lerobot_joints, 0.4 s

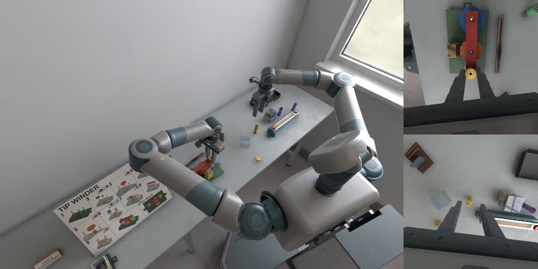R joints 101 36 -97 95 -81 89 -138, 641 -198 172, 0 0 -100, 27 -96 0, 48. L joints 105 40 -109 123 -86 76 -165, 502 177 103, 0 0 -100, 91 42 0, 27. Torso joints 651. Base. Camera -64 467 1077, 58 -25 -77, -40 -92 -1
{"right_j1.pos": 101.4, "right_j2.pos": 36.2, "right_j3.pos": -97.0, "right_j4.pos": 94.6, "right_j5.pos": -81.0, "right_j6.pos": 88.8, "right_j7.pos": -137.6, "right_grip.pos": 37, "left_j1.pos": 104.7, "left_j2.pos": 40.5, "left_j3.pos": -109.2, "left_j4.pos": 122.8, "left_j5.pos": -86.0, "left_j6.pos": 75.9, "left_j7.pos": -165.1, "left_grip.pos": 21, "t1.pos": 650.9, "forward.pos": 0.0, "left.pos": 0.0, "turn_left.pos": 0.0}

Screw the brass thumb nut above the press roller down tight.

{"right_j1.pos": 101.4, "right_j2.pos": 36.2, "right_j3.pos": -97.0, "right_j4.pos": 94.7, "right_j5.pos": -81.0, "right_j6.pos": 88.8, "right_j7.pos": -137.6, "right_grip.pos": 37, "left_j1.pos": 104.8, "left_j2.pos": 40.5, "left_j3.pos": -109.1, "left_j4.pos": 122.8, "left_j5.pos": -85.7, "left_j6.pos": 76.0, "left_j7.pos": -165.3, "left_grip.pos": 30, "t1.pos": 651.1, "forward.pos": 0.0, "left.pos": 0.0, "turn_left.pos": 0.0}
